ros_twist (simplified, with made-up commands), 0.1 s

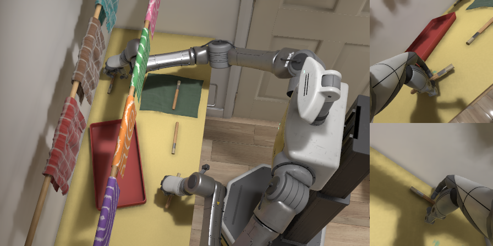R 854 -250 791, 0 0 -100, 99 10 0, 14, tips 16 30 122, 18 72 124, 6 47 80, -11 43 71. L 462 192 788, 0 0 -100, -100 6 0, 0, tips 18 -40 122, 19 -65 123, 7 -48 70, -11 -46 61. Base. Camera 265 745 2441, 13 -46 -88, -96 -27 0

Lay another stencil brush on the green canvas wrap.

right_twist: {linear: {x: 0.039, y: 0.002, z: -0.012}, angular: {x: 0.00, y: 0.00, z: 0.00}}
right_gripper: {position: 0.014}
right_thumb: {thumb_x: 0.000, thumb_y: 0.000, thumb_z: 0.000}
right_index: {index_x: 0.000, index_y: 0.000, index_z: 0.000}
right_middle: {middle_x: 0.000, middle_y: 0.000, middle_z: 0.000}
right_ring: {ring_x: 0.000, ring_y: 0.000, ring_z: 0.000}
left_twist: {linear: {x: 0.000, y: 0.000, z: 0.000}, angular: {x: 0.00, y: 0.00, z: 0.00}}
left_gripper: {position: 0.000}
left_thumb: {thumb_x: 0.000, thumb_y: 0.000, thumb_z: 0.000}
left_index: {index_x: 0.000, index_y: 0.000, index_z: 0.000}
left_middle: {middle_x: 0.000, middle_y: 0.000, middle_z: 0.000}
left_ring: {ring_x: 0.000, ring_y: 0.000, ring_z: 0.000}
cmd_vel: {linear: {x: 0.000, y: 0.000}, angular: {z: 0.00}}
